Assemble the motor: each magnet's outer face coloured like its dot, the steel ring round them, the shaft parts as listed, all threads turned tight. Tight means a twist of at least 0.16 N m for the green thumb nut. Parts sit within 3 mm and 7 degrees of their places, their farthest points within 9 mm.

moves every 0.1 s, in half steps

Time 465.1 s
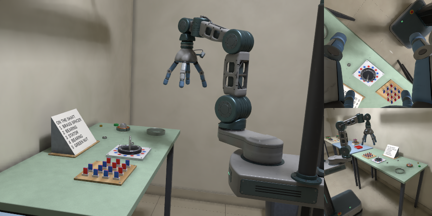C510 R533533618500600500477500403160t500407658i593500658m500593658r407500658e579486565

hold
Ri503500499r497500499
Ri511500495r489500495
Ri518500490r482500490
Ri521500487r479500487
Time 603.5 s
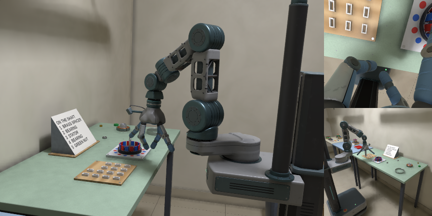C510 R497594559496600496570506571014t500484657i624500638m500516657r376500638e542487524

R518504434507468492500e521500444
R516506435507470494500e521500448
R513510447504480495500e513500462
R509512467503490497500e506500479
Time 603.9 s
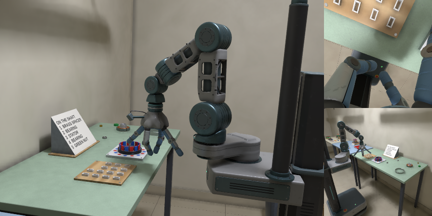C510 R500596548500600500557501582014t500484657i624500638m500516657r376500638e546487514

R504508484e502500490
hold
hold
hold
B500500498
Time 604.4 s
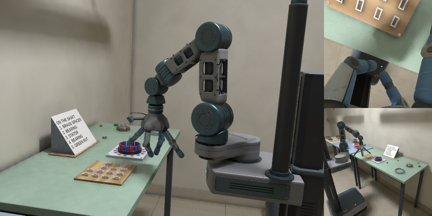C510 R501597546500600500556500583014t500484657i624500638m500516657r376500638e546487512

B500500493
B500500486
B500500478
B500500471
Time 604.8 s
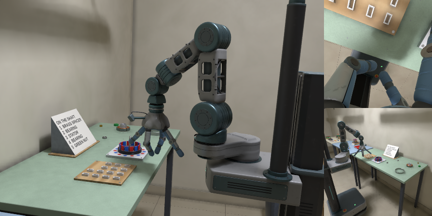C510 R501597550500600501559500581014t500484657i624500638m500516657r376500638e546487514

R499500502 B500500464
B500500457
R501500503 B500500451
B500500446
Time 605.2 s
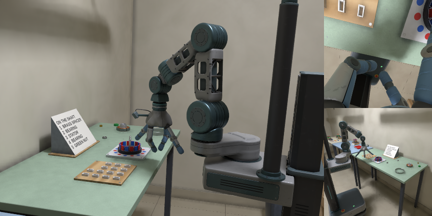C510 R505597564500600500570500571014t500484657i624500638m500516657r376500638e544487521

B500500441
B500500436
B500500431
B500500427
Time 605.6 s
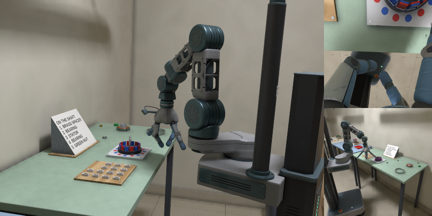C510 R514597582500600500583500556014t500484657i624500638m500516657r376500638e543487532

B500500423
B500500421
B500500419
B500500417
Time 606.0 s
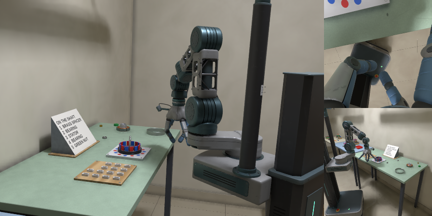C510 R526597598500600500593500537014t500484657i624500638m500516657r376500638e545487545

B500500416
B500500416
B500500417
B500500418
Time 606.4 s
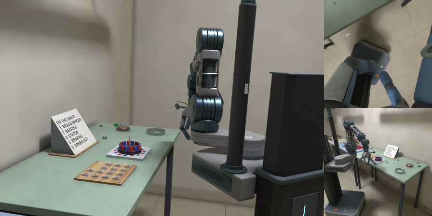C510 R545597614500600500599500513014t500484657i624500638m500516657r376500638e550487558

B500500419
B500500422
B500500425
B500500429
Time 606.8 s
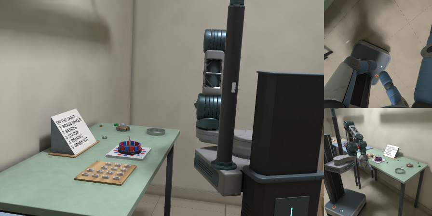C510 R567597624500600500599500489014t500484657i624500638m500516657r376500638e557487568

B500500434
B500500439
B500500444
B500500449
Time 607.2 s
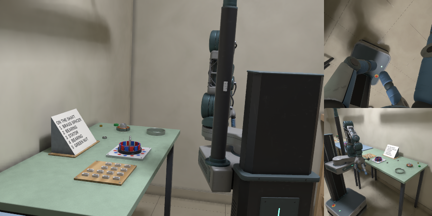C510 R585597628500600500595500470014t500484657i624500638m500516657r376500638e565487575

B500500456
B500500463
B500500469
B500500476
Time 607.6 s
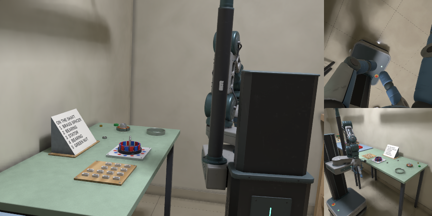C510 R597597629500600500591500458014t500484657i624500638m500516657r376500638e571487579

B500500483
R497500501 B500500491
B501500497
B507500500
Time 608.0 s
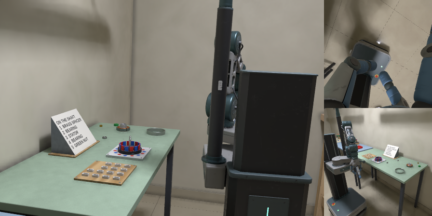C510 R600597629500600500590500456014t500484657i624500638m500516657r376500638e572487580

B516500501
B525500501
B534500501
R500500500 B542500501
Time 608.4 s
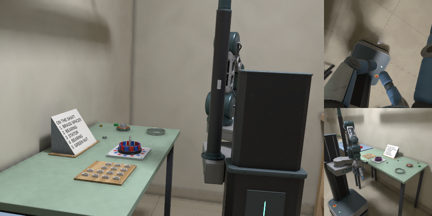C510 R600597639500600500590500456014t500484657i624500638m500516657r376500638e573487590

B549500501
B555500501
B561500501
B565500501
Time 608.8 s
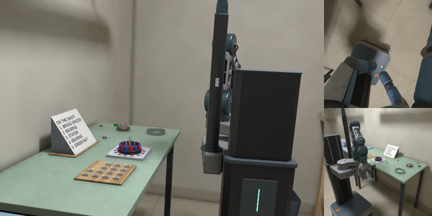C510 R603597667500600500590500456014t500484657i624500638m500516657r376500638e575487613

B567500501
B568500501
B568500501
B567500501
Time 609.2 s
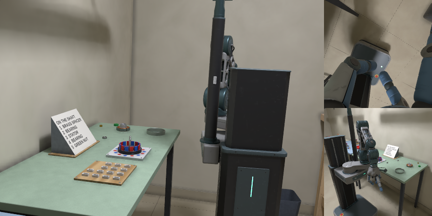C510 R605597693500600500590500456014t500484657i624500638m500516657r376500638e578487643

B564500501
B560500501
B555500501
B549500501
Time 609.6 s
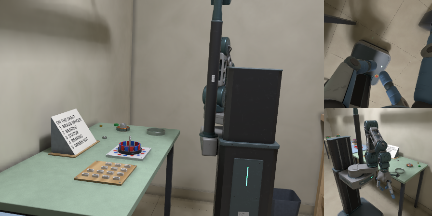C510 R608597722500600500590500457014t500484657i624500638m500516657r376500638e581487670

B542500500
B534500500
B525500500
B516500500
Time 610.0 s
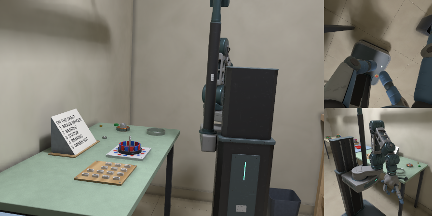C510 R609597736500600500590499457014t500484657i624500638m500516657r376500638e582487685

hold
B501500504
B501500511
B504500520
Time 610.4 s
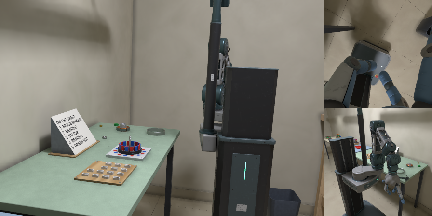C510 R607597737500600500591500459014t500484657i624500638m500516657r376500638e582487687

B506500529
B507500537
B508500544
R498500499 B510501551
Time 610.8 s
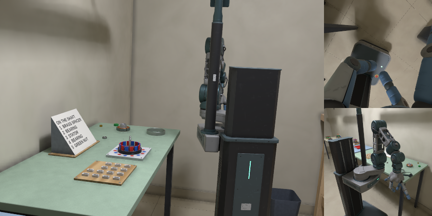C510 R596597740500600500595500470014t500484657i624500638m500516657r376500638e577487687

B511501558
B512501563
B513501567
B515501572
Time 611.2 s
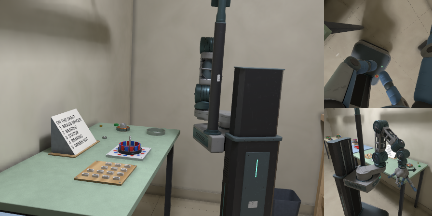C510 R576597741500600500599500489014t500484657i624500638m500516657r376500638e568487685

B515501576
B515501579
B516501581
B516501582
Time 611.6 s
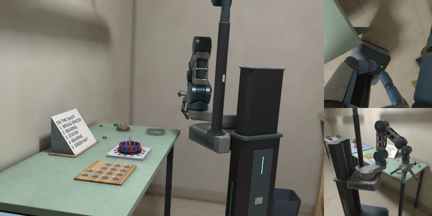C510 R555597737500600500599500510014t500484657i624500638m500516657r376500638e558487681

B516501582
B516501581
B516501580
B515501577
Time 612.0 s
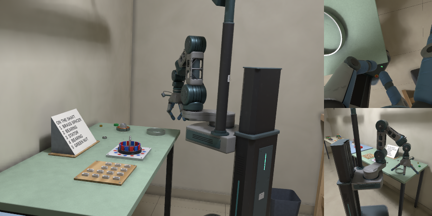C510 R529597727500600500593500537014t500484657i624500638m500516657r376500638e549487675

B514501573
B513501569
B513501564
B512501558
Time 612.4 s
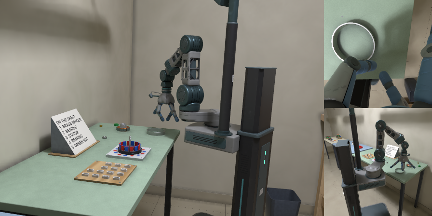C510 R513597715500600500583499555014t500484657i624500638m500516657r376500638e543487667

B510501551
B508501544
B507501537
B506501529
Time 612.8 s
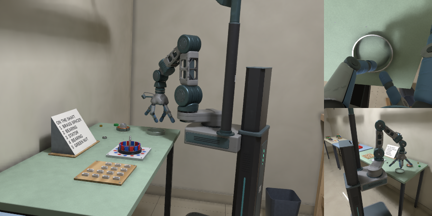C510 R504597705500600501575499566014t500484657i624500638m500516657r376500638e539487662

B504501520
B502501512
R501500503
hold
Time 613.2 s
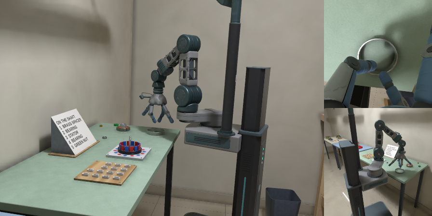C510 R502597703500600500573499568014t500484657i624500638m500516657r376500638e539487660

hold
hold
B500500500
Rt500495502i499500501m500505502r502500501
Rt500475507i491500507m500525507r509500507
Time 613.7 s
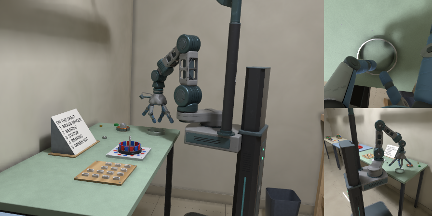C510 R502597703500600500573500568020t500480659i623500639m500519659r378500639e538487660

Rt500450507i480500514m500552506r520500514
Rt500444501i474500516m500565499r525500516
Rt500450492i478500512m500553493r522500512
hold
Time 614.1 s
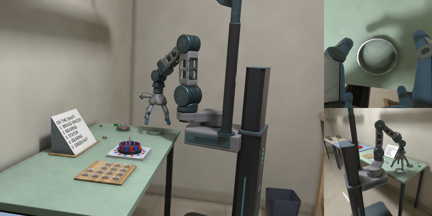C510 R502597703500600500573500568152t500415660i597500656m500585660r403500656e538487660

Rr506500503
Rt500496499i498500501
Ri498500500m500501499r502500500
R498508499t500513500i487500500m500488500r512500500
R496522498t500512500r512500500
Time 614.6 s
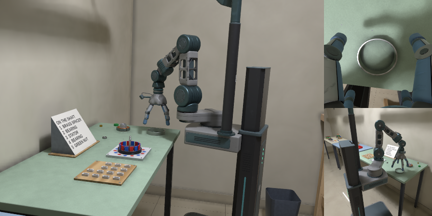C510 R502597703500600500573500568160t500411658i590500658m500589658r410500658e538487660

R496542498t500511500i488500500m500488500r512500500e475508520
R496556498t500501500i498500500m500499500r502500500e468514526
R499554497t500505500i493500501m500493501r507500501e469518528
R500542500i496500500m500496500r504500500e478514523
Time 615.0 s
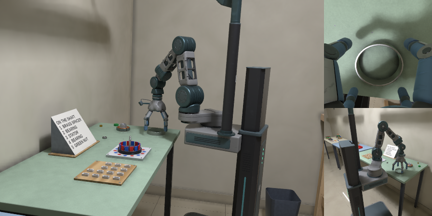C510 R501608703500600500573500568140t500420658i579500658m500579658r420500658e532489666

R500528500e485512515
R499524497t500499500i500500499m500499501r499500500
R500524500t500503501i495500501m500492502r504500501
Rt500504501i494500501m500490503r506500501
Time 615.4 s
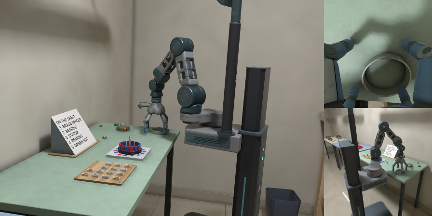C510 R501610703503600504574495568137t500424658i575500658m500580656r424500658e530490666

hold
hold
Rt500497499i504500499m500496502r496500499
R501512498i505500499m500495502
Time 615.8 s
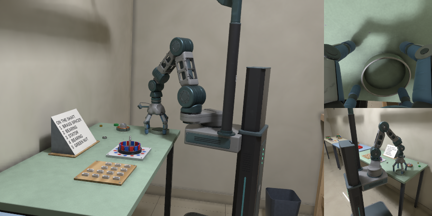C510 R501610703504600505574494567134t500427658i571500658m500579656r428500659e530490666

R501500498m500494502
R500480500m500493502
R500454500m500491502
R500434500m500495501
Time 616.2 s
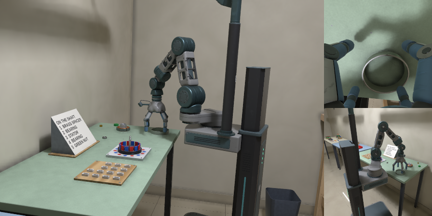C510 R501606703501600502573498568131t500424658i575500658m500574658r425500658e533489664

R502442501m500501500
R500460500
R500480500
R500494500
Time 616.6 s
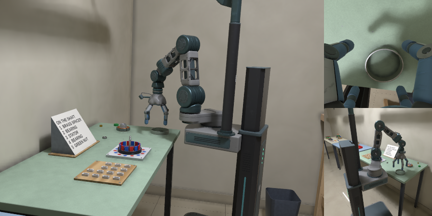C510 R501597703500600501573499568132t500424658i575500658m500575658r425500658e538487659

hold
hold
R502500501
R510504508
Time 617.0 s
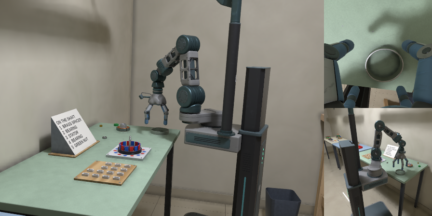C510 R501597703500600500573500568132t500424658i575500658m500575658r425500658e538487659

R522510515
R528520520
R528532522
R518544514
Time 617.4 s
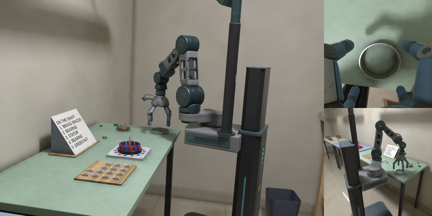C510 R506601707500600500573500568132t500424658i575500658m500575658r425500658e537488662

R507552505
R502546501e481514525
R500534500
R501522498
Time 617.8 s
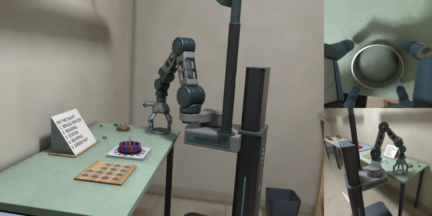C510 R507610707500600500573500568132t500424658i575500658m500575658r425500658e533490668

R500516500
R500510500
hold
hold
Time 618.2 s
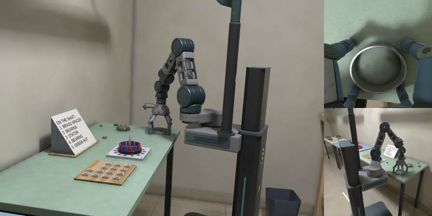C510 R507612707500600500573500568132t500424658i575500658m500575658r425500658e532491670

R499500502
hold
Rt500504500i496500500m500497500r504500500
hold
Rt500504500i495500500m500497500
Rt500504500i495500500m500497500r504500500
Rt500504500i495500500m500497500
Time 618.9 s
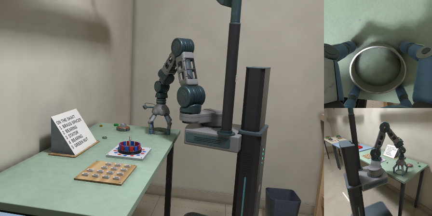C510 R507612707500600500573500568125t500429658i571500658m500572658r428500658e532491670

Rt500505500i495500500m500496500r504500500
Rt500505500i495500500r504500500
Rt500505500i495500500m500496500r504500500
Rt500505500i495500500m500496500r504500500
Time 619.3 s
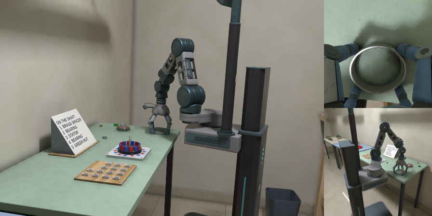C510 R507612707500600500573500568115t500435658i565500658m500568658r432500658e532491670

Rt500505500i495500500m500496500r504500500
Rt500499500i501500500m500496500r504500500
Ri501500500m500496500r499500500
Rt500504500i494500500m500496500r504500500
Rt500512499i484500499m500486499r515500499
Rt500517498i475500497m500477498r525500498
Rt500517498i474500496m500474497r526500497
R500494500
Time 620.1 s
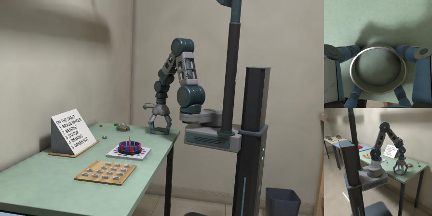C510 R507613707500600500573500568105t500439657i561500657m500563658r437500658e532491670

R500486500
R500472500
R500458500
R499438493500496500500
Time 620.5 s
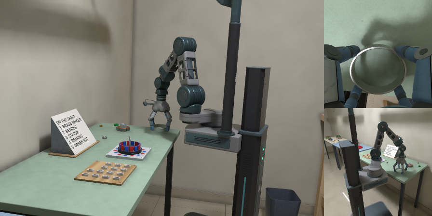C510 R507607707500600501573500568105t500439657i561500657m500563658r437500658e534489666

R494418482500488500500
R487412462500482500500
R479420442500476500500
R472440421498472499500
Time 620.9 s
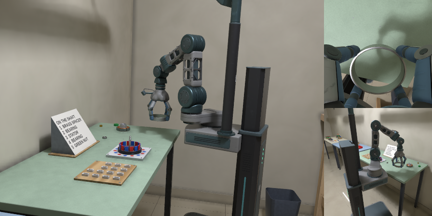C510 R504589698500600501563499578105t500439657i561500657m500563658r437500658e543487652

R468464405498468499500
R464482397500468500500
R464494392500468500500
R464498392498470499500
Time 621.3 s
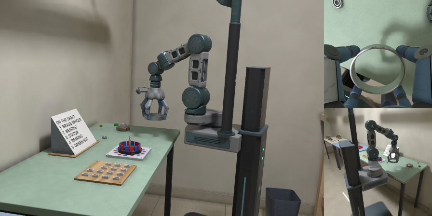C510 R497586676500600501543499590105t500439657i561500657m500563658r437500658e551487643

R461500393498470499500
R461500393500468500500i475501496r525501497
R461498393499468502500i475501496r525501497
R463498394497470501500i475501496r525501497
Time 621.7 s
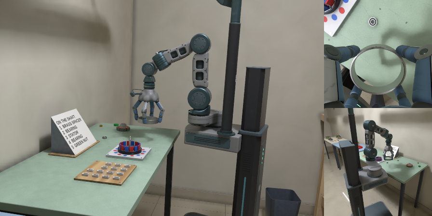C510 R489586654500600501522499598105t500439657i561500657m500563658r437500658e552487640

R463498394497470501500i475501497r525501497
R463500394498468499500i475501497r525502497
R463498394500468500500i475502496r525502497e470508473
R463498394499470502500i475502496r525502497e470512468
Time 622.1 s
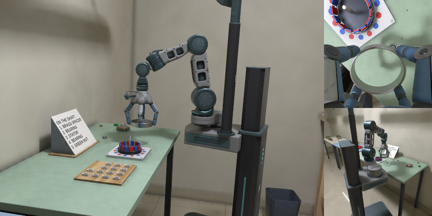C510 R482586631501600501500499600105t500439657i561500657m500563658r437500658e547488636

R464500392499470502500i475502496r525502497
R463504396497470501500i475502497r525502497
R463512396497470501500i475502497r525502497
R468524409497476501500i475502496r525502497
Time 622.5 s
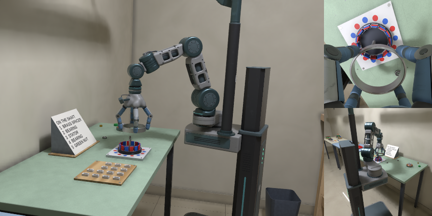C510 R475587611500600501481499598105t500439657i561500657m500563658r437500658e538491629

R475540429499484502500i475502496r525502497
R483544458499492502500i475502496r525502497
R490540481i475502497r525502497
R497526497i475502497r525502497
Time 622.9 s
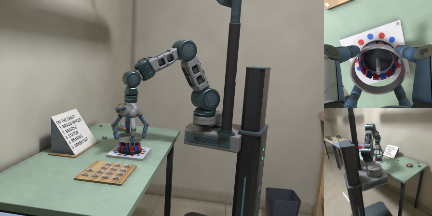C510 R472596600500600501473499596105t500439657i561500657m500563658r437500658e531495623

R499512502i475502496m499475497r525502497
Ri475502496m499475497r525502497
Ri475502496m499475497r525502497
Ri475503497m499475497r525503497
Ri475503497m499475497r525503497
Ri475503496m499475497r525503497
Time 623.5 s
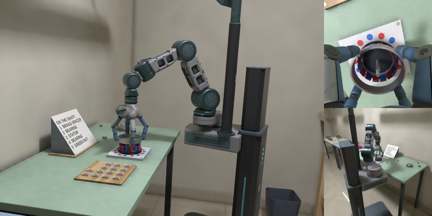C510 R472597600500600501473499596105t500439657i561500657m500563658r437500658e530496623

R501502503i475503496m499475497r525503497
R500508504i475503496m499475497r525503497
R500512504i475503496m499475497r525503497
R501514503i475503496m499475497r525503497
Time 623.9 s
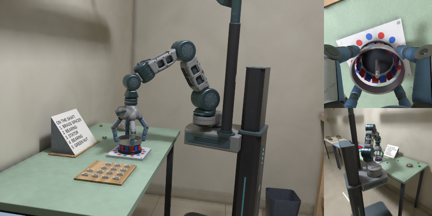C510 R472599601500600501473499596105t500439657i561500657m500563658r437500658e529496623

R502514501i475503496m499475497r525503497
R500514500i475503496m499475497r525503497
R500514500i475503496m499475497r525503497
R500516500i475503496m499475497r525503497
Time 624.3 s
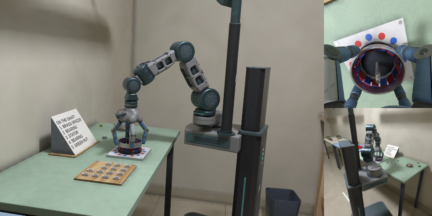C510 R472602601500600501473499596105t500439657i561500657m500563658r437500658e528497623

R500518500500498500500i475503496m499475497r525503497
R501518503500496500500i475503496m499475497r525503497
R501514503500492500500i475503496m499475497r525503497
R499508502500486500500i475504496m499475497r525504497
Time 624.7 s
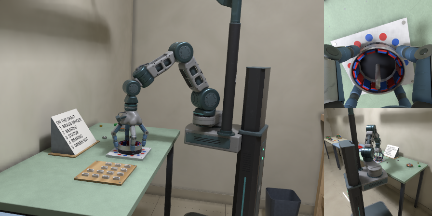C510 R472605601500600501469499595105t500439657i561500657m500563658r437500658e526498622

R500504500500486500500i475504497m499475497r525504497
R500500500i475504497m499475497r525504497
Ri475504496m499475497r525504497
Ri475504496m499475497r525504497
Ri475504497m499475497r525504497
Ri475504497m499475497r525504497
